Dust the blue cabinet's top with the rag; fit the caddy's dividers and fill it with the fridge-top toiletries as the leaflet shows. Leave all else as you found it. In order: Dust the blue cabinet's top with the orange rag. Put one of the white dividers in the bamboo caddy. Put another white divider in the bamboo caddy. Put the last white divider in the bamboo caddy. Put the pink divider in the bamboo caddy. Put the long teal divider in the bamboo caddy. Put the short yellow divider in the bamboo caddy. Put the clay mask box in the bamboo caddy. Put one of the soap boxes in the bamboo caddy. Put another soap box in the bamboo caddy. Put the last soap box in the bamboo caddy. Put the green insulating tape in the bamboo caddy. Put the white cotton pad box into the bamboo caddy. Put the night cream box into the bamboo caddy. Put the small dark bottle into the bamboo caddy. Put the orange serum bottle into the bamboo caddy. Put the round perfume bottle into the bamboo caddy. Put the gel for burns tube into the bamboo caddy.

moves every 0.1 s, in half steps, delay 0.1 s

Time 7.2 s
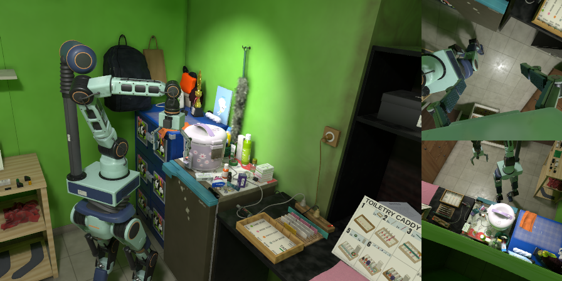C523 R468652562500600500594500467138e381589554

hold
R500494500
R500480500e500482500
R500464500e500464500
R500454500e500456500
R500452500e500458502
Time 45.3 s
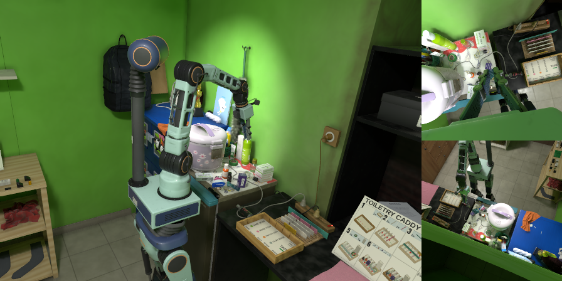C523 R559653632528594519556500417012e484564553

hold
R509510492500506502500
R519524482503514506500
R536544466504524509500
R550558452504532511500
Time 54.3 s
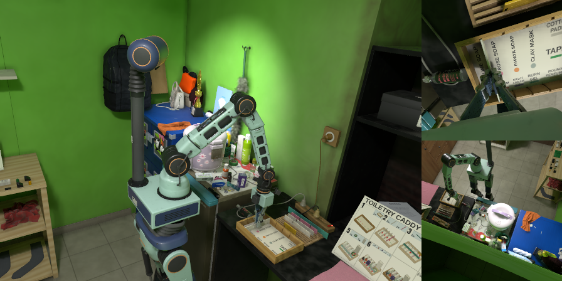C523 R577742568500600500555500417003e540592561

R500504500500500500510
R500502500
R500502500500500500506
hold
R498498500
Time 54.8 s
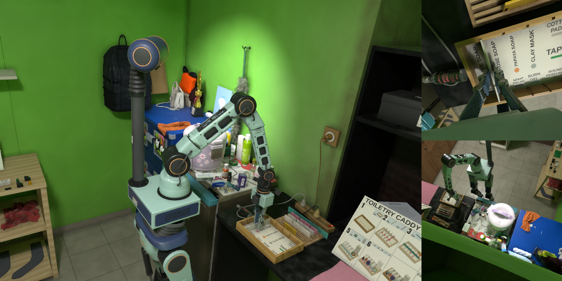C523 R577743568500600500555500417012e540593561

hold
hold
hold
hold
hold
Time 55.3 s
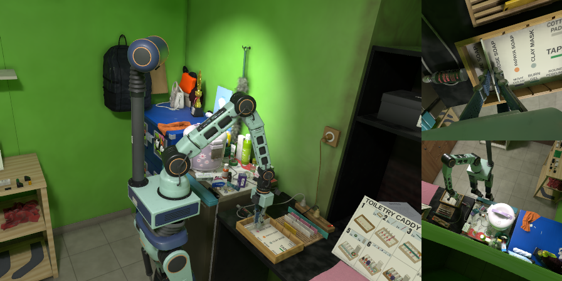C523 R577742568500600500555500417012e540592561

R500484500
R504466499500502500500
R515452501500512500500e473474505
R529448502500526500500
R550464506500544500500
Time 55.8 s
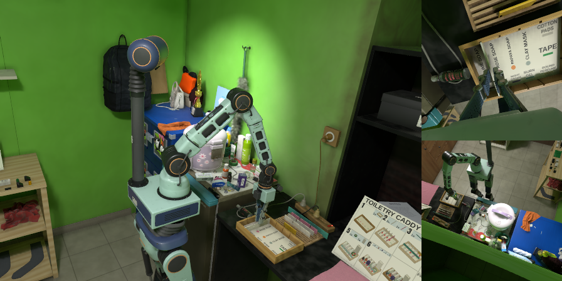C523 R579734568500600500550500413012e536589561

R566486505500560500500
R575498506500566500500
R573498506500566500500
R573496506500566500500
R573496508500564498500
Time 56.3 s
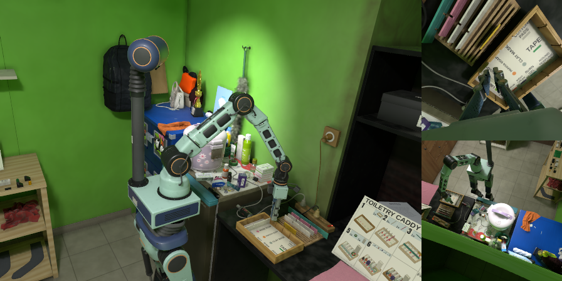C523 R597731570499600500495500400012e539593567

R573496506500566498500
R571496506500566498500
R575496506500566498500
R573498506500564498500
R564504506500560498500
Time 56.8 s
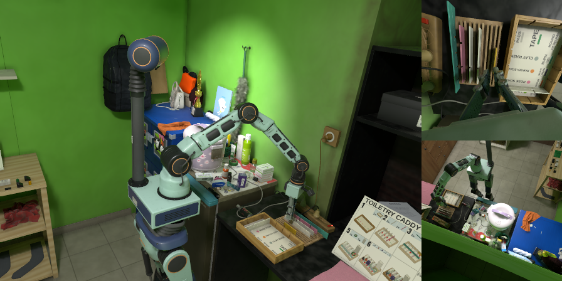C523 R617729571499600500438499422012e546606573

R550512504500550498500
R531524502500530498500
R516530501
R506520501
hold
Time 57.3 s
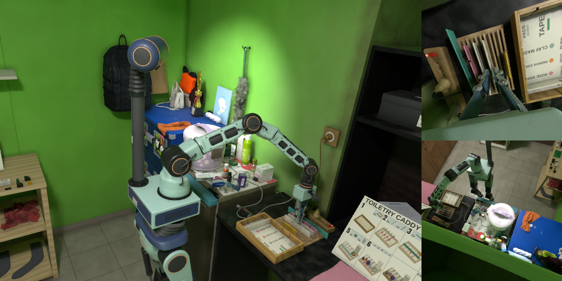C523 R627735572499600500417499444012e552618575

hold
hold
R500508500
R500518498
R500526498
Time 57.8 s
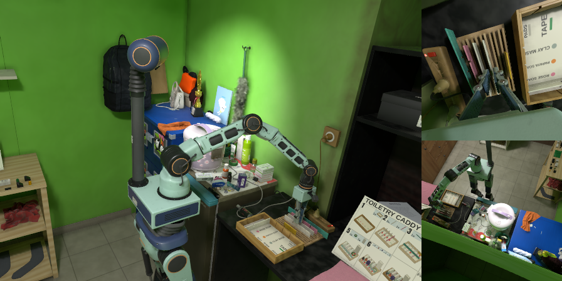C523 R627736572500600500417500444012e552619575

R500530500
R500528500
R500520500
R500512500
hold
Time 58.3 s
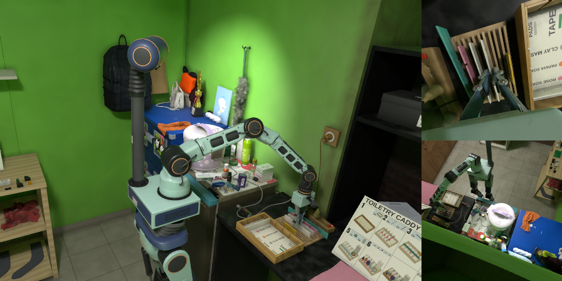C523 R627743572500600500417500444012e554623575

hold
R500498500500500500488
hold
hold
hold
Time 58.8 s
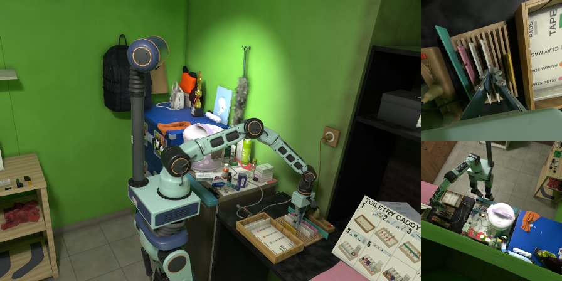C523 R627743572500600500417500444004e554623575

hold
hold
hold
hold
R500486500
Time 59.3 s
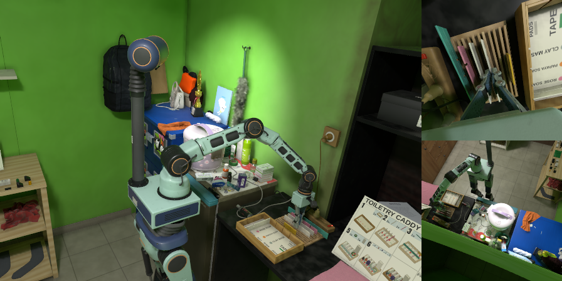C523 R627743572500600500417500444003e554623575

R500468500
R500440498
R493424497500496500500
R476442492500476500500
R455476487500454502500
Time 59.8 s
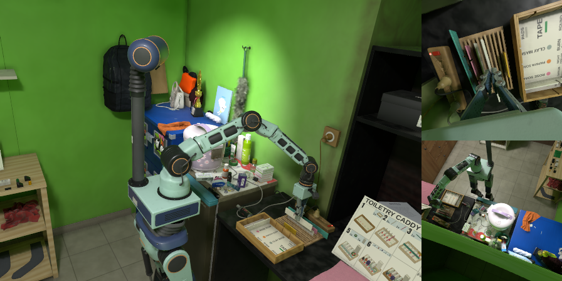C523 R626729572501600500419501441003e551615575

R444494483500442502500
R441498481500438502500
R441500481500438502500
R439500481498438502500
R439500481498438502500
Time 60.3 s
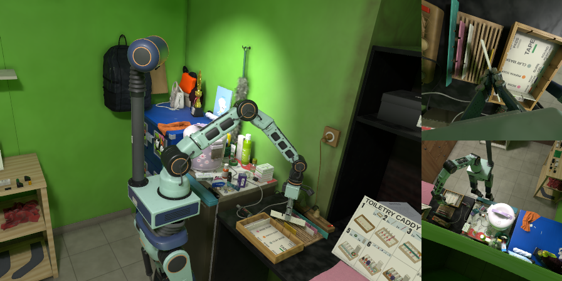C523 R610728567500600500463500407003e544601569

R439500481500438502500
R441500481500438502500
R441500481500438502500
R442500483500440502500
R441500481500438502500
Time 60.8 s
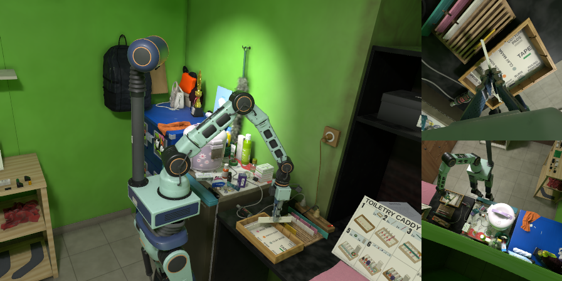C523 R594728562500600500521500402003e538591561

R448504484500446500500
R459512488500458500500
R476520492498476502500
R491524498
R500516500
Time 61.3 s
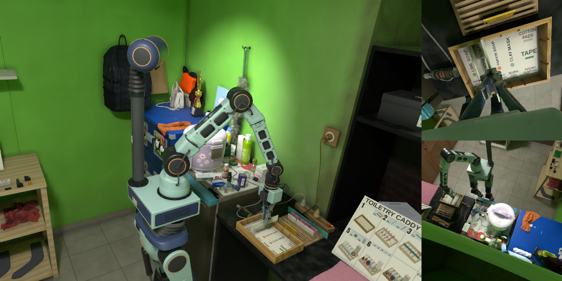C523 R583731559500600500556500417003e535586555

R500506500500500500500
hold
hold
R502502500
R502506500
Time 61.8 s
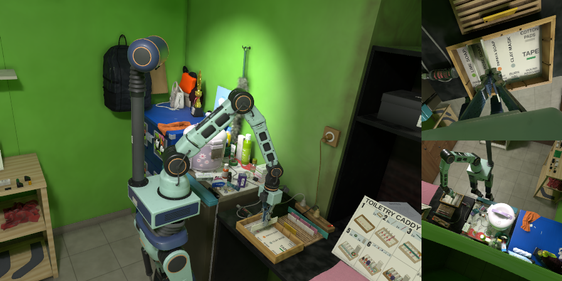C523 R583733559500600500556500417003e537588555

R502510500
R502512500
R500510500
R500510500
hold
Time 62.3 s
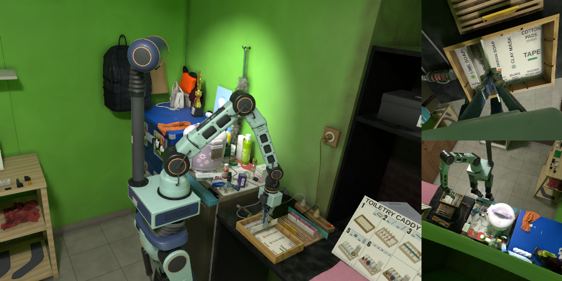C523 R583735559499600500556500417003e539589555

hold
hold
R500508500
R500516500
R500522500
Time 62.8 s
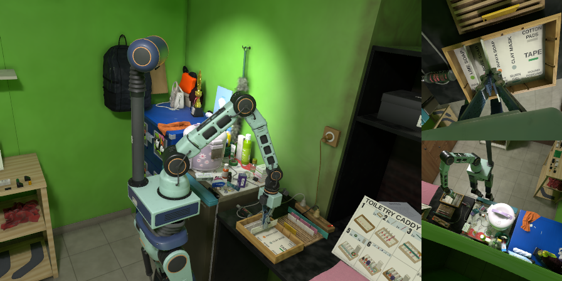C523 R583736559500600500556500417003e539590555

R500522500
R500522500
R500518500
R500510500
R500504498500500500500
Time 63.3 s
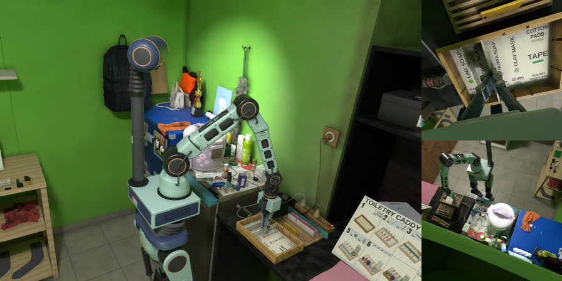C523 R584742559500600500556500417003e543594555

R500504500
hold
R500504500500500500510
hold
R500502500500500500506
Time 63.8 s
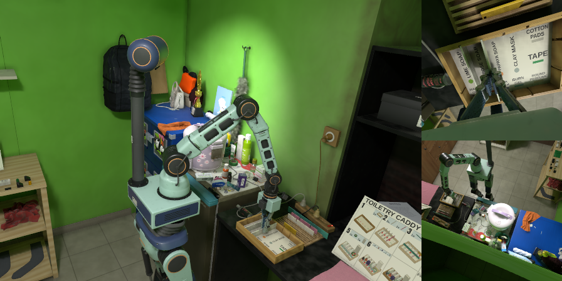C523 R584742559500600500556500417006e543594555

hold
R500496498
hold
hold
hold
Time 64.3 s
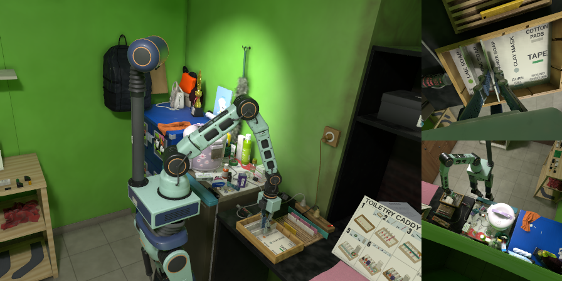C523 R584742559500600500556500417012e543594555

hold
hold
R500484500
R502466502500502500500
R513452506500514500500
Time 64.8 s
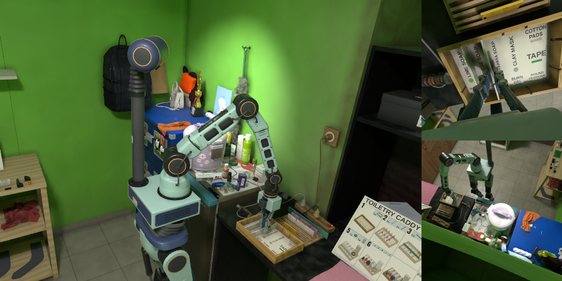C523 R584740559500600500556500417012e542593555

R527450511500528500500e476482523
R549464519500544500500e492502534
R564486524500558502500
R572496525500566500500
R570498525498564500500
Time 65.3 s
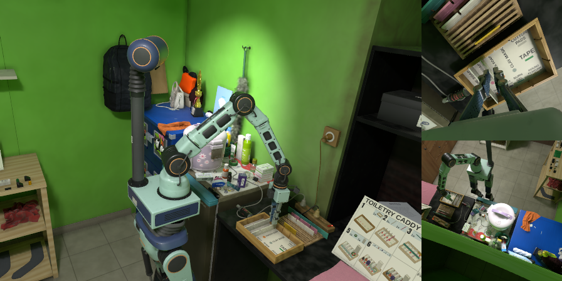C523 R596731563500600500520501402012e539592561

R568496525500564498500
R570498525500566498500
R570496523500566498500
R570496525500564498500
R570496525500564498500
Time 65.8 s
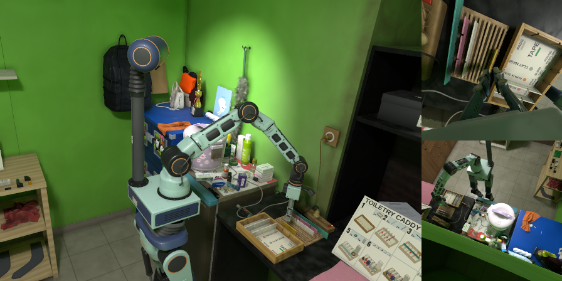C523 R615730570499600500459500409012e546604571

R568498523500564498500
R563504522500562498500
R551514519502552498500
R533524510502530498500
R517530505
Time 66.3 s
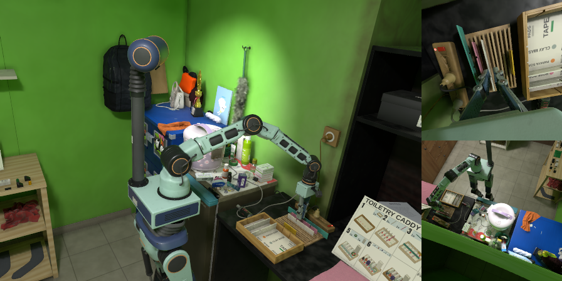C523 R631731575499600500418499443012e553620576

R504520501500502498500
hold
R500498500
hold
R500502500
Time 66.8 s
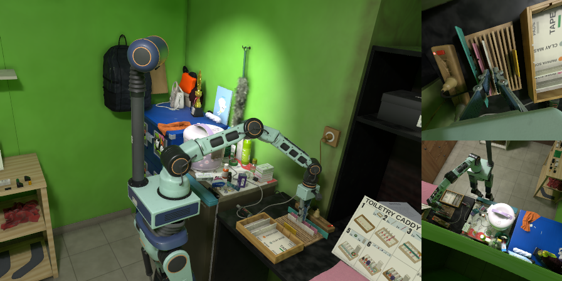C523 R632735576500600500417500445012e554624576

R500508500
R500518500500498500500
R500526500
R500530500
R500528500
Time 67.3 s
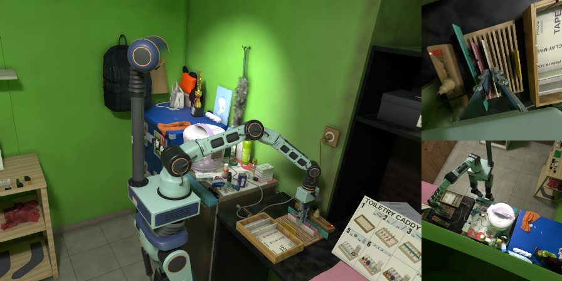C523 R632739576500600500417500444012e555626576

R500520500
R500512498
hold
R500500500
R500500500500500500488
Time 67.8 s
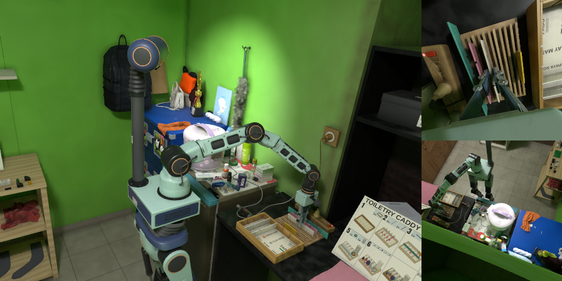C523 R632743575500600500417500444012e556629575

hold
R500500500
hold
hold
hold
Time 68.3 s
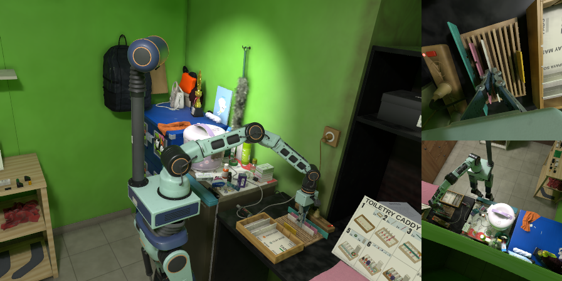C523 R632743576500600500417500444003e556629576

R500486500
R500466500
R498440500
R495426497500496500500
R477444484500476500500
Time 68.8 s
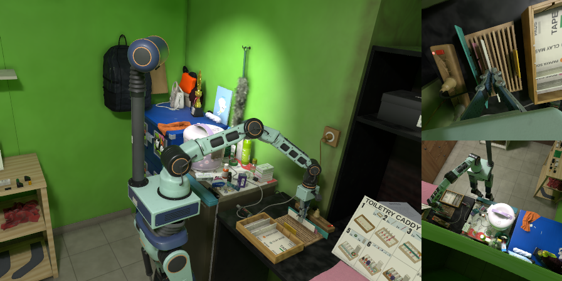C523 R632734576500600500417500443003e554624576

R456474472500454502500
R444494466500442502500
R444498464500438502500
R442500463498436502500
R442500465498438502500
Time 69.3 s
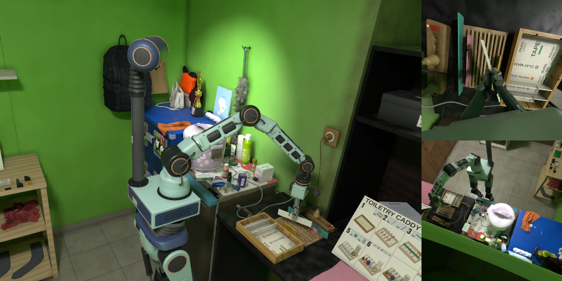C523 R619728567501600500452501412003e548608571

R442500465500438502500
R444498464500438502500
R444500462500438502500
R442500465500440502500
R442500465498440502500
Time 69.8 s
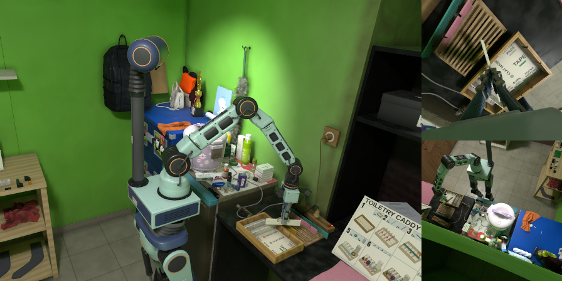C523 R603728558500600500509500400003e543595561

R442500463498438500500
R451506469500446500500
R460512475500458502500
R477518486500476502500
R493522495
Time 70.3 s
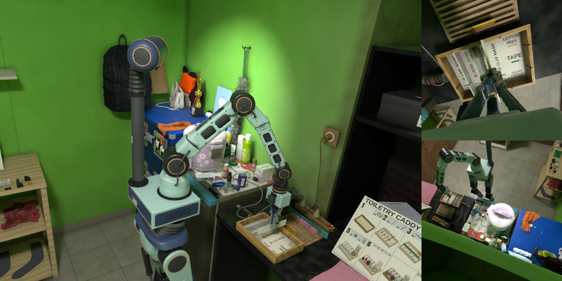C523 R590730549500600500555500416003e538588551

R500516500
hold
R500500500500500500500
hold
hold
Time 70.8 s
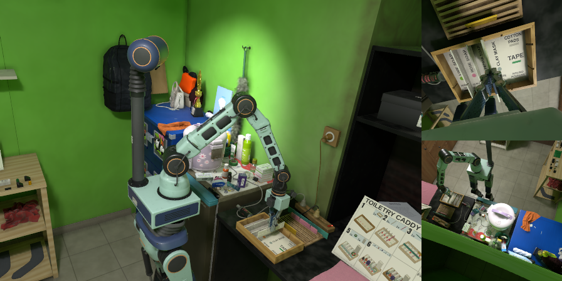C523 R590732549500600500556500417003e540590550

R502504500
R502508500
R502510500
R500512500
R500512500
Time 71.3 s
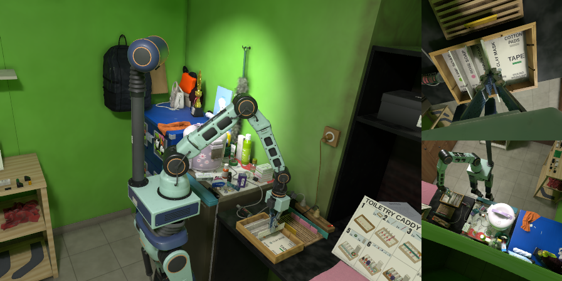C523 R590734549500600500556500417003e541591550

R500510500
hold
hold
hold
R500508498
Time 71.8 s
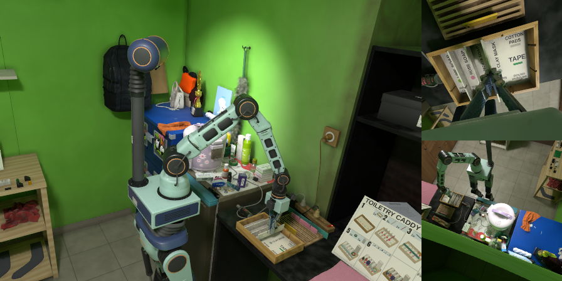C523 R590736549500600500556500417003e542592550

R500516500
R500522500
R500524500
R500522500
R500518500
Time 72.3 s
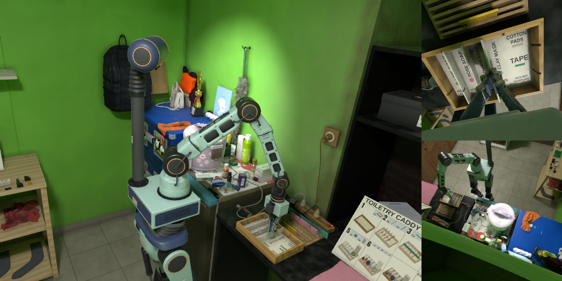C523 R590741549500600500556500417003e544595550

R500510500
hold
hold
R500504498500500500510
R500502500500500500506
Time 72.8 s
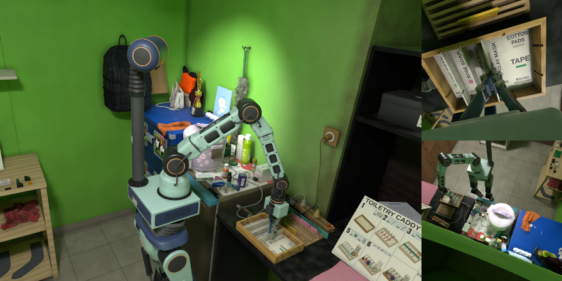C523 R590742549500600500556500417003e545596550

hold
R498498500
hold
hold
hold
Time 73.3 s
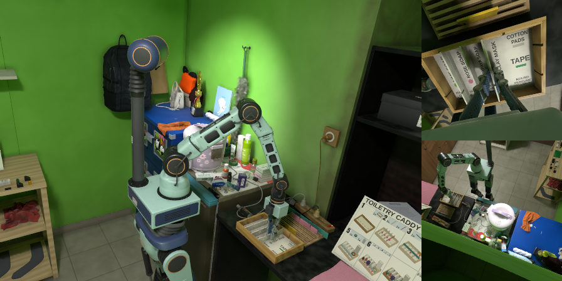C523 R590742549500600500556500417012e545596550

hold
hold
R500484500
R502466502500502500500
R514452509500512500500e478478521
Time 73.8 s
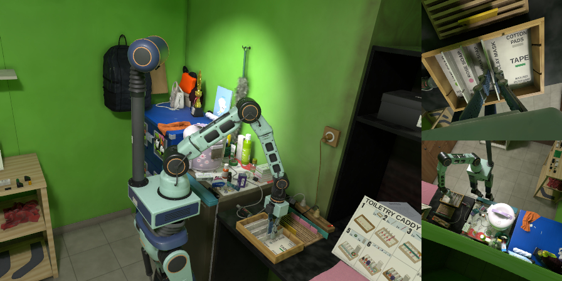C523 R590740549500600500556500417012e545595550

R528450517498526500500e480484531
R547464532498544500500e495504538
R561486539500560500500e513526546
R570498543500566500500
R572498545500566500500
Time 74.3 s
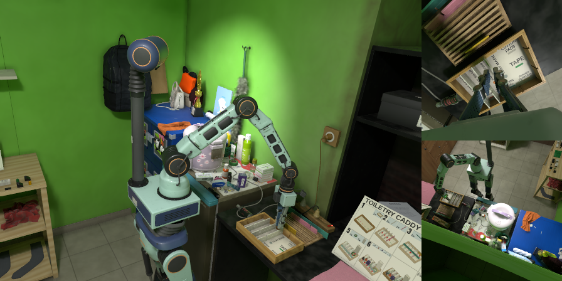C523 R602731556500600500520500402012e542594558

R568496544500564500500
R568496546500566498500
R568496546500566498500
R568496544500566498500
R570496543502566498500
